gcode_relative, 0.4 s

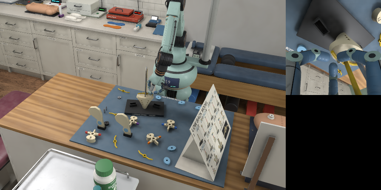R 449 -19 126, 1 -25 -97, 40 -89 23, 16, tips 0 -16 133, 14 8 133, -14 8 133. Base. Camera 1754 383 1054, -78 -27 -57, -35 93 3

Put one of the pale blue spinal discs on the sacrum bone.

G91 G1 X-0.2 Y11.7 Z23.7 A0.0 B0.0 C0.0 S16.2
